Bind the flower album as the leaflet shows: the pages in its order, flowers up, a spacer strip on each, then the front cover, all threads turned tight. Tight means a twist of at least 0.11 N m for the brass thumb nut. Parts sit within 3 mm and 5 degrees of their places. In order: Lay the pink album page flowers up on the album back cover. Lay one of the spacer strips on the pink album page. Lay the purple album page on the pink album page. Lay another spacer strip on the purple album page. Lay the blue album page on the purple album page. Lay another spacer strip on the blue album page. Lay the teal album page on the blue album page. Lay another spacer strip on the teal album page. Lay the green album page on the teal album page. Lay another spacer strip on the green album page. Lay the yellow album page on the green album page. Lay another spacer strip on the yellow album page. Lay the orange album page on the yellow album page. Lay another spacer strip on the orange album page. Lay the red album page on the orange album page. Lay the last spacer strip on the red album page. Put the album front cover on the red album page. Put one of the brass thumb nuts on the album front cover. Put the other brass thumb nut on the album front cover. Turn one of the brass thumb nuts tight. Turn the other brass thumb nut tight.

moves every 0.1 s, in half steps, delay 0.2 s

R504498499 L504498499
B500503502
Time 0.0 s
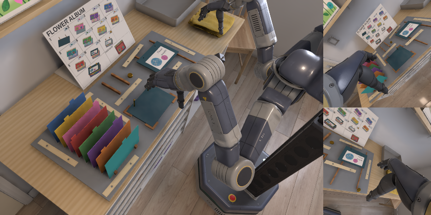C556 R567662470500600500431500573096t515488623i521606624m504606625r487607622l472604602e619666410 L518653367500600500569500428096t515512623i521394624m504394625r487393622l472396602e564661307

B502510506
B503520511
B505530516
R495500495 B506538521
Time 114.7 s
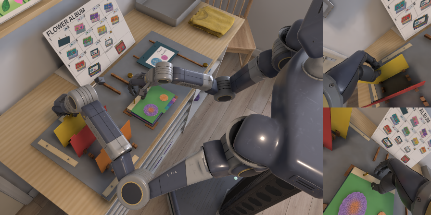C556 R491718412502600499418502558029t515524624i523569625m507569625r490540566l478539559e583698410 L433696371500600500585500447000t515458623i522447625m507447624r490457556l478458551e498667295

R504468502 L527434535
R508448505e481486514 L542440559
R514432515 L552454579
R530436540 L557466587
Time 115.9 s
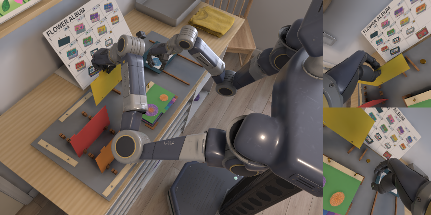C556 R512697440501600499417501555029t515524624i523569625m507569625r490540566l478539559e589698418 L464676411490599506584512447000t515458623i522447625m507447624r490457556l478458551e493656320

R559506576502498499500 L566510480522500531500
R556508571 L565514483520500532500e520544468
R548510562501498502500 L565516483519500531500t505467481e521540473
R537508548 L562518482519500531500e527544476
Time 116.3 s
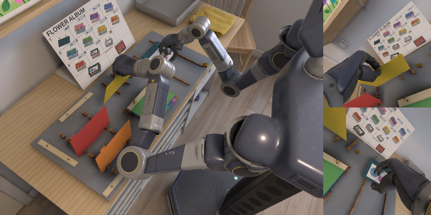C556 R525699457500600500416501554029t515524624i523569625m507569625r490540566l478539559e596701420 L478678408467592521578539451000t515458623i522447625m507447624r490457556l478458551e497667312

R526506531 L562522482520500532500e529544479
R513502513 L560524483520500532500e529538482
L558526483520500532500e529534486
L557528486520500532500e525528494
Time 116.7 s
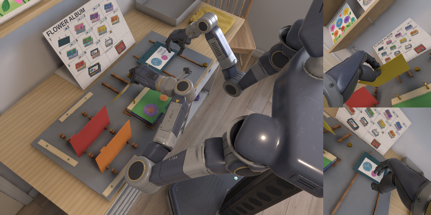C556 R532701467500600500415500553029t515524624i523569625m507569625r490540566l478539559e600701421 L491682405446577534565564459000t515458623i522447625m507447624r490457556l478458551e502677307

L554530488520500532500e520522502
L552532489520498532500e518520510
L552534489520498532500
L550536493520500532500
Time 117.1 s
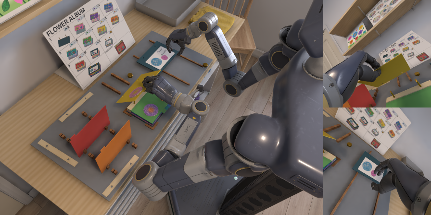C556 R532700467500600500416500554029t515524624i523569625m507569625r490540566l478539559e600701421 L502688402430556545547583471000t515458623i522447625m507447624r490457556l478458551e508683305

L545538493519500531500e532530518
L542536492518500529500e545538507
L539532494517500527500e549540503
L528526496513500520500e540530501
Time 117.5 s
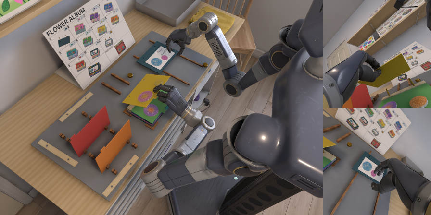C556 R532701467500600500416500554029t515524624i523569625m507569625r490540566l478539559e600701421 L513695401419530551526595484000t515458623i522447625m507447624r490457556l478458551e514689309

L518516496508500514500e528520499
L511508498e514508500
Le504502500
hold
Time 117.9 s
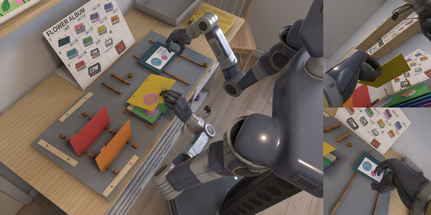C556 R532701467500600500416500554029t515524624i523569625m507569625r490540566l478539559e600701421 L518700400416514553512599493000t515458623i522447625m507447624r490457556l478458551e522696309

hold
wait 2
L498498497
R501500497
L501500497
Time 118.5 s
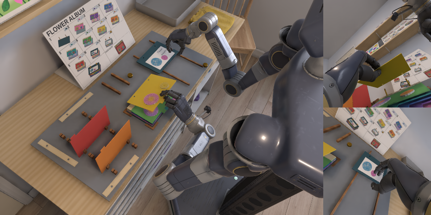C556 R532701467500600500416500554029t515524624i523569625m507569625r490540566l478539559e600701421 L518700400416514553512599493000t515458623i522447625m507447624r490457556l478458551e523696309

hold
R501498497
hold
L502502499502500503500
L503510498501500506500e511508498
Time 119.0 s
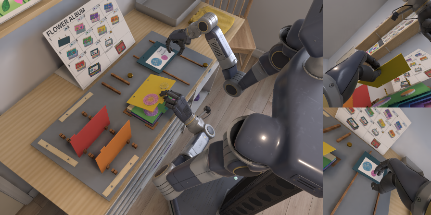C556 R532701467500600500416500554029t515524624i523569625m507569625r490540566l478539559e600701421 L518700400416514553512599493000t515458623i522447625m507447624r490457556l478458551e523696309

L502516496503500508500e517512494
L502520496505500508500e521512496
L503522498505502511500e523512500
L504522500505502511500e523512500
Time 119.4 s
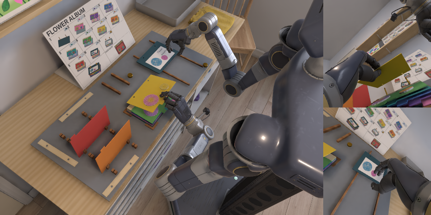C556 R532701467500600500416500554029t515524624i523569625m507569625r490540566l478539559e600702421 L518702400416510553508599494000t515458623i522447625m507447624r490457556l478458551e525697308

L503520498504500510500e523512500
L503518498503500508500t504468482m498517490e522510501
L503514498503502505500e516508499
L503510498
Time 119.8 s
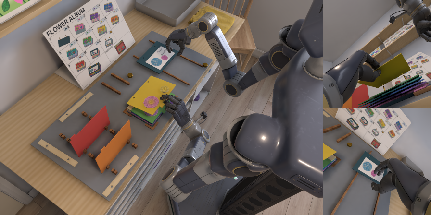C556 R532701467500600500416500554029t515524624i523569625m507569625r490540566l478539559e600701421 L519707400416502554500600497000t515458623i522447625m507447624r490457556l478458551e530700308

L501506497500500500500m499515492
L499504498
Lm499516491
L501500497m497518489
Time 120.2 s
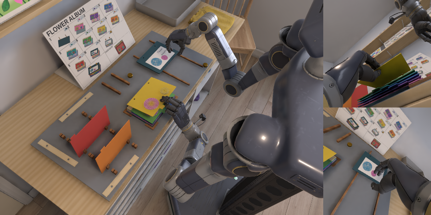C556 R532701467500600500416500554029t515524624i523569625m507569625r490540566l478539559e600702421 L519709400416499555498600498000t515458623i522447625m506447625r490457556l478458551e533701308

hold
L500500496m499516490
L502500496
L505500497
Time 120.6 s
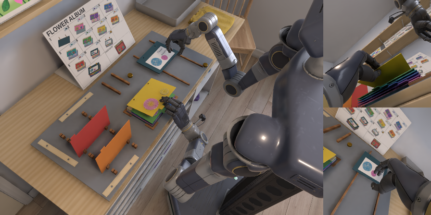C556 R532701467500600500416500554029t515524624i523569625m507569625r490540566l478539559e600702421 L519710400416500554498600498000t515458623i522447625m506447625r490457556l478458551e533701308

L506500499
L504500500
L504500500
L503500501
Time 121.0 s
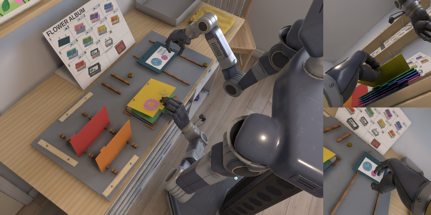C556 R532701467500600500416500554029t515524624i523569625m507569625r490540566l478539559e600702421 L519710400416500554498600498000t514458623i522447625m505447625r490457556l478458551e533701308

hold
L499500498
L499502498
L501504497
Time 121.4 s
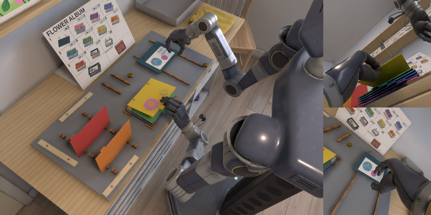C556 R532701466500600500416500554029t515524624i523569625m507569625r490540566l478539559e600702421 L519710400416500554498600498000t514458623i522447625m505447625r490457556l478458551e533701309

L502502496
hold
hold
L502502496t502483493i499511496m500508496
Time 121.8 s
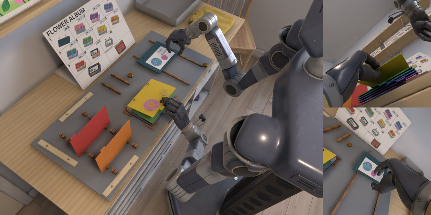C556 R532701467500600500416500554029t515524624i523569625m507569625r490540566l478539559e600702421 L519711400416500554498600498000t514458623i522447625m505447625r490457556l478458551e534701309

L502508496t500501500i500501500m500501500
L501510497t500501500i499499500m500499500
L502510499t500502500i499497500m500497500
L502506499498500497500t500502499i500496499m500496499
L500502500495500492500t500506500i500492500m500493500r500501502l500501501
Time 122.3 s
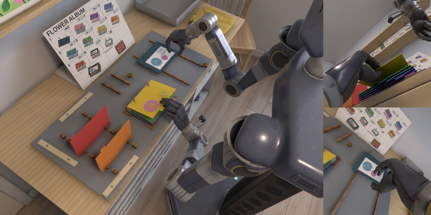C556 R532701467500600500416500554029t515524624i523569625m507569625r490540566l478539559e600702421 L519713400416500555498600498000t514461624i522446626m506446625r490457556l478458551e534702309

L497500499495498489500t500507500i501494500r501503503l501502505
L497500499495498489500t500505501i501496500r500502506l500501503
L500500500495500489500t501505501r500501504l501501505
L502500499495500492500t501508501i501496500m501495500l500500503
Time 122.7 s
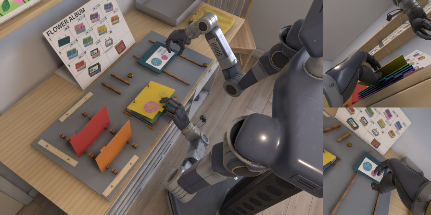C556 R532701467500600500416500554029t515524624i523569625m507569625r490540566l478539559e600702421 L519714400416505554504600496011t515465623i522439625m506440625r490459558l478459553e534702308

L511500491497500495500t500513501i501493500m501492500r500500502l500500502
L525500480t500513501r500500502l500500502
L540498470t498511500r500500502
L547494466499498498500t497509500r500500502
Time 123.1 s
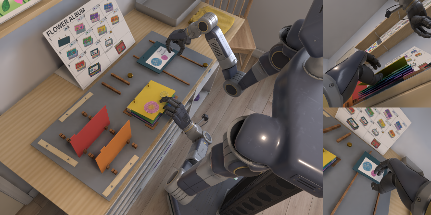C556 R532701467500600500416500554029t515524624i523569625m507569625r490540566l478539559e600702421 L520714400417513554511599492022t517471624i523435625m506434625r490460562l478460557e534702306

L532478464494498490500r500500502l501501501
L509460466488500481500t499499500r500500502
L493448467484500475500t500494500
L486444466481500469500
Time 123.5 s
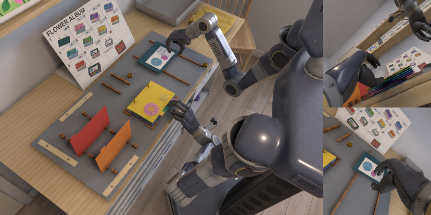C556 R532701466500600500416500554029t515524624i523569625m507569625r490540566l478539559e600702421 L528712393417517553515598490037t515483624i524431625m507431625r490460565l478460559e532701304

L484442467481500469500t500496500e462470465
L484440467481498469500t500498500
L483438468481498469500
L478440472481500469500
